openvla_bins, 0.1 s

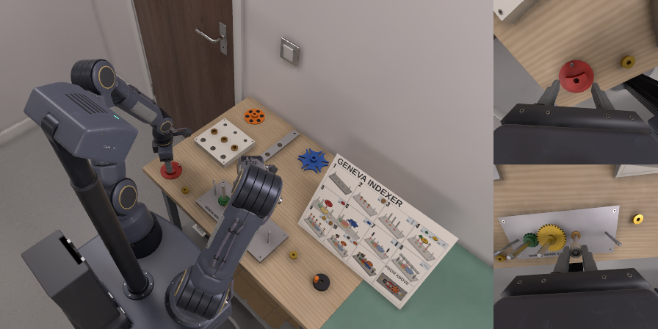R 11 146 1369, -1 62 79, 70 57 -44, 23. L -291 -9 1577, 0 62 79, 15 78 -61, 62. Base. Camera 1292, 0 -61 -79

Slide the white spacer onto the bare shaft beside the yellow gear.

128 134 136 128 128 128 0 128 128 128 128 128 128 145 128 128 128
